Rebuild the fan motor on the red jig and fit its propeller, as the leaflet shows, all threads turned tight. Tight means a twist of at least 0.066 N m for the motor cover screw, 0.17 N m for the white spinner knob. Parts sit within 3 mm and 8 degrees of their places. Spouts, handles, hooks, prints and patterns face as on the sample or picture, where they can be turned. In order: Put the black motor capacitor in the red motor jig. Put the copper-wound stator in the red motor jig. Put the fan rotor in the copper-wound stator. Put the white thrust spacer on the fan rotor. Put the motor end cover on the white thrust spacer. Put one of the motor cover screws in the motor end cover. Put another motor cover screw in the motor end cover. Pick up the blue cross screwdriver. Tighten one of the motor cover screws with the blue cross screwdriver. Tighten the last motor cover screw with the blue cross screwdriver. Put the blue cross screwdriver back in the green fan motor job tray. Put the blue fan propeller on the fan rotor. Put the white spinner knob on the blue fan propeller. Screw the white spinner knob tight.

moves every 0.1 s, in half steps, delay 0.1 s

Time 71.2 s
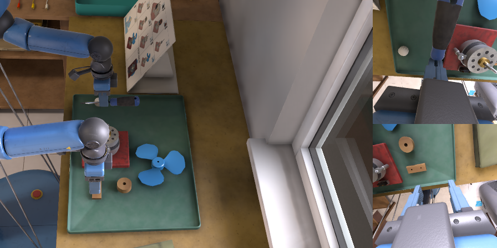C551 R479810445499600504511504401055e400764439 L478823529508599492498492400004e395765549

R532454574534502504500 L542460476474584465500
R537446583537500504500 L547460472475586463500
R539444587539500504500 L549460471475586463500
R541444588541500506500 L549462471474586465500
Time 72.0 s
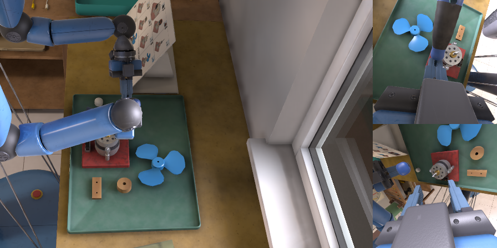C551 R496786481494583556509556418055e423765440 L497806517510578438403494476004e409765547

R526470579534502504500 L508488494494522489500
R511510571
R501538561
R495550558502500499500
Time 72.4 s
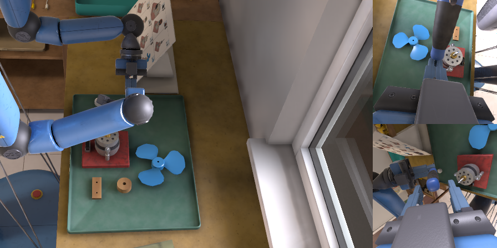C551 R500783498492571570507570429055e429764442 L499804516506575434400500490004e415765548

R495552551
R494544541
R497534531
R498526523
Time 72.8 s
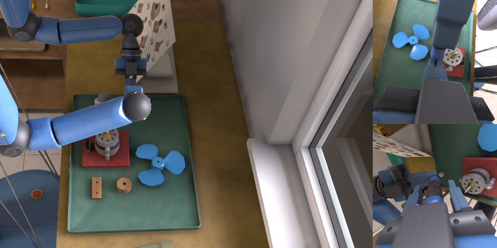C551 R499793508492571570507571430055e428764444 L499804516506575434400500490004e415765548

R499516514
R498506507
hold
hold
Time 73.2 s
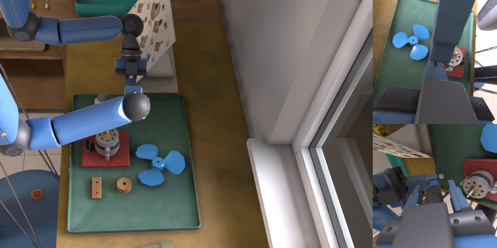C551 R499796511493571570507571430055e428764444 L499804516506575434400500490004e415765548

hold
R500500500500500500460
R500500500500500500460
R500500500500500500460
R500498500500500500460
R499498498500500500461
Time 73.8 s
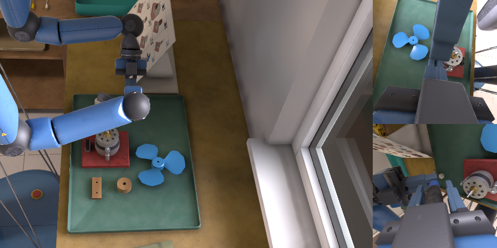C551 R499796511493571570507571430039e428764444 L499804516506575434400500490004e415765548

R499500498
hold
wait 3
L500500500500500500523
hold
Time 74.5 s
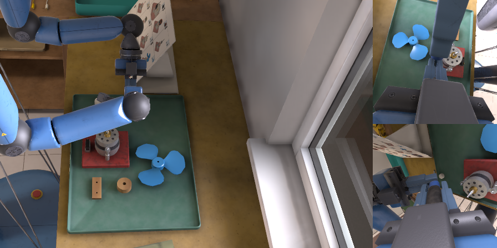C551 R499796511493571571507571430028e428764444 L498804516506575434400500490005e415765548

hold
hold
hold
hold
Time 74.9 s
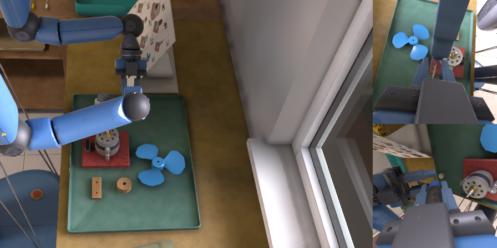C551 R499797511493571570507571430028e428764444 L499804516506575434400500490028e415765548

L498494504
L497484513
L496472534
L495462558
L495476576
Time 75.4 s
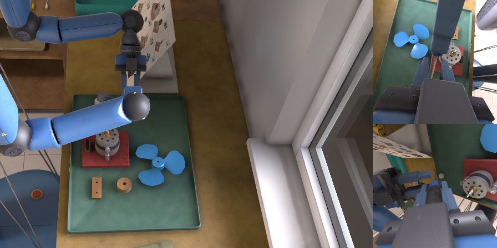C551 R499796511493571570507571430028e428764444 L498801520506575434400500490028e415765548

L498508589
R498500504496496498500 L499532591
R495500507488488494500 L500542585
R490502510473476486500 L500538570500500500500
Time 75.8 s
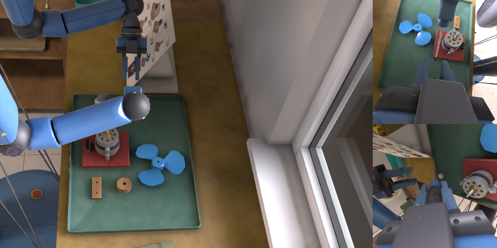C551 R499797511492572569508570429028e428764444 L498801538506574434400500490028e418764552

R485506517454460478500 L499526547
R481506521442448473500 L499514524
R478504520434442469500 L498506510
R479500515438434468500
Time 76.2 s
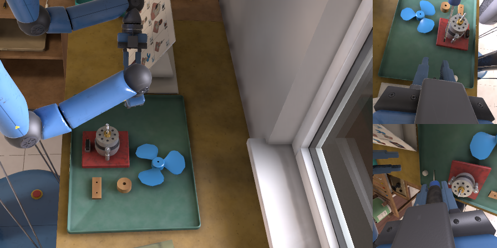C551 R496798514489591540539541418028e435762451 L498807549506574433400500490028e421763555

R481496508452426472500
R483498501472416481500
R486500499488406492500
R489498499499402498500
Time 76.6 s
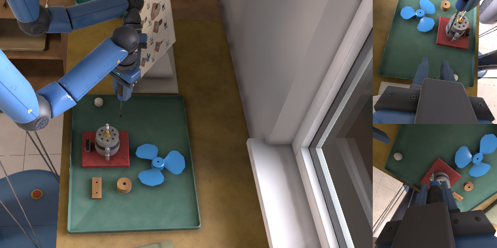C551 R491798517499600501585501447028e437760461 L497807550506574433400500490028e421763555

R490498500501400502500
R489500499500398500500
R486500499500398500500
R486498499500398500500
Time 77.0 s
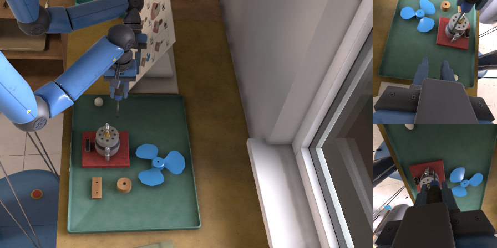C551 R489798517500600500598500521028e436760461 L497807550506574434400500490028e421763555

R485498497500398500500
R485500494500398500500
R485500494500398500500
R486498496500400500500
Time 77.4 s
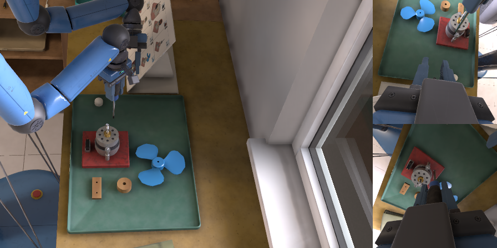C551 R486798516500600500554500584028e434761459 L497807550506574433400500490028e421763555

R486498496500398500500
R486500496500402500500
R486500496500410500500
R489498496500428500500
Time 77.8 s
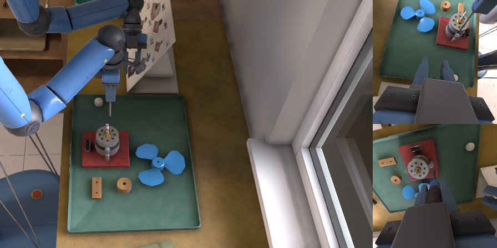C551 R483798515500600500481500598028e432762458 L497807550506574434400500490028e421763555

R493498498500452500500
R496500498501472502500
hold
R500500500500498500500
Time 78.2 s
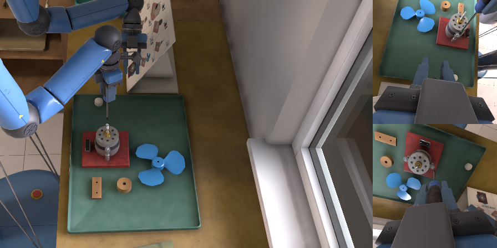C551 R481798514500600500444500583028e430762457 L497807550506574434400500490028e421763555

hold
hold
R502506496500502500500
R502512490
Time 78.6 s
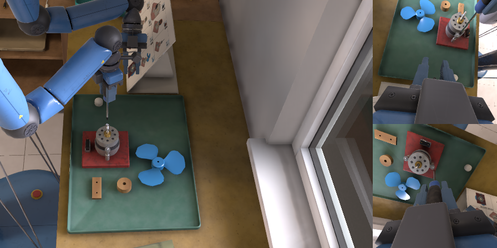C551 R481798514500600500443500582028e430762457 L497807550506574434400500490028e421763555

R501516492500502500500
R502516496
R500514497
R499512498
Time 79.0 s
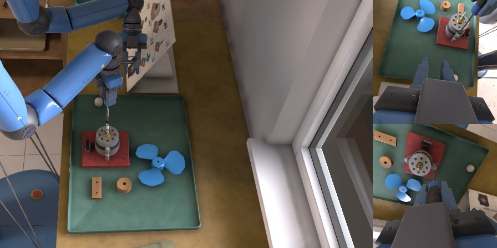C551 R482801513500600500444500583028e430763455 L497807550506574434400500490028e421763555

hold
hold
hold
R503504500500548500500
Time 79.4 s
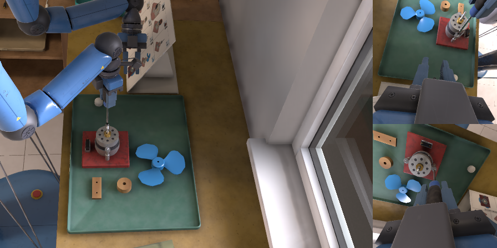C551 R481803513500600500444500583028e429763455 L497807550506574434400500490028e421763555

R503506500500598500500
R502506499499614498500
R500506500500614497500
R502506499502614499500
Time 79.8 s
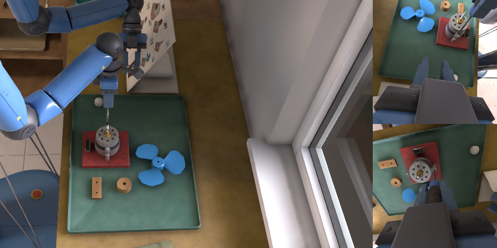C551 R482803513500600500498500600028e430763455 L497807550507574434400500490028e421763555

R502506499500616500500
R502506499500614500500
R500506500500614500500
R500506500502616499500
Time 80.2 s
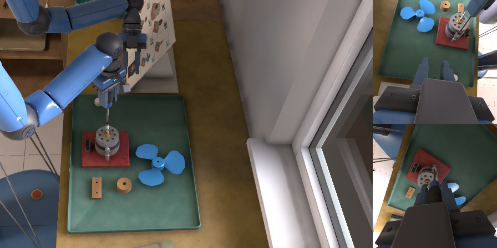C551 R482803512500600500575501566028e430763455 L497807550506574434400500490028e421763555

R500506500500616497500
R500506500502616499500
R500506500502614499500
R501506502502614499500
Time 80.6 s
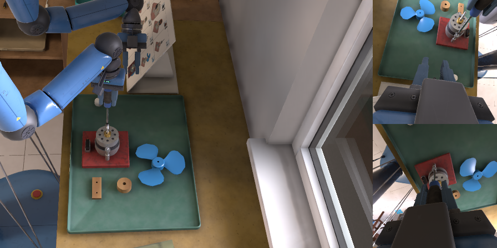C551 R481803512500600500599500484028e429763455 L497807550507574434400500490028e421763555

R501506502500614500500
R501506502502616499500
R500506500502616499500
R500506500502614499500
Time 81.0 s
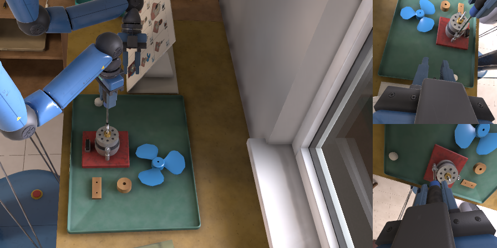C551 R481803512499600499552500414028e430763455 L497807550506574434400500490028e421763555

R501506502502614499500
R501506502500614497500
R501506502500614497500
R501506502500616497500
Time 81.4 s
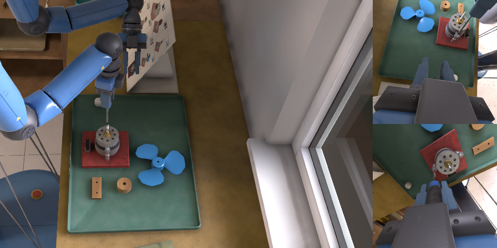C551 R481803512499600499468499405028e430763455 L497807550507574434400500490028e421763555

R501506502502608499500
R501506502502566499500
R500506500502522499500
hold
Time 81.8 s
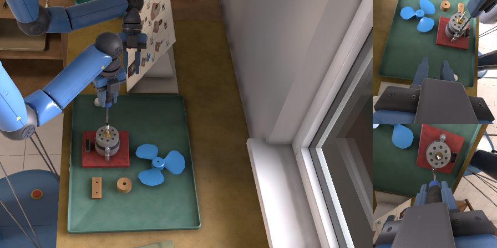C551 R481803513499600500414499450028e430763455 L497807550506574434400500490028e421763555

hold
R501498502
R503494500502492499500
R502492499502452499500
